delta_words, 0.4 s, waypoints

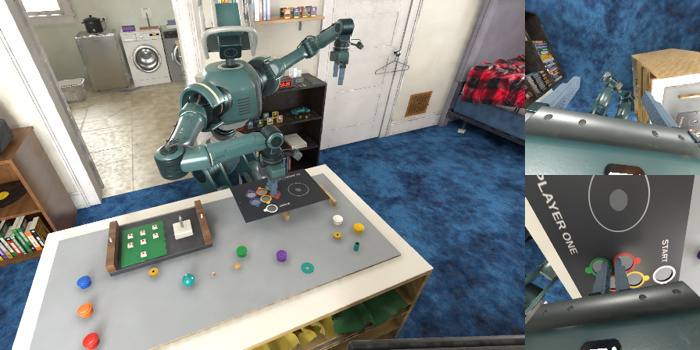R 21 619 770, 1 100 1, 36 1 -93, 9. L 335 401 1303, 0 100 0, -2 0 -100, 110. Base. Camera 1573, -1 58 81, 100 2 0

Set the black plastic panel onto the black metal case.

R left 140 up 37 near 48 tipaway 0 close 9 L right 0 B500500500
